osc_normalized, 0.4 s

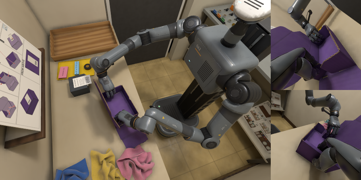R 615 -115 38, -1 3 -100, -20 98 3, 4, tips 17 40 121, 25 61 124, 6 61 124, -14 67 120. L 602 101 50, 39 -4 -92, -45 86 -23, 0, tips 15 -40 122, 24 -53 125, 6 -54 124, -13 -55 122. Base. Camera 617 345 857, -17 -46 -87, -96 29 4

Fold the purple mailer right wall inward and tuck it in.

[0.000, 0.000, 0.000, 0.000, 0.000, 0.000, 1.00, 0.007, 0.047, -0.031, 0.000, -0.025, -0.016, 0.000, -0.010, -0.007, 0.001, -0.007, 0.000, 0.027, 0.007, 0.062, -0.024, 0.128, -0.003, 1.00, -0.005, 0.010, 0.010, 0.003, -0.009, 0.006, 0.000, 0.000, 0.000, -0.003, -0.006, 0.004, 0.000, 0.000, 0.000]
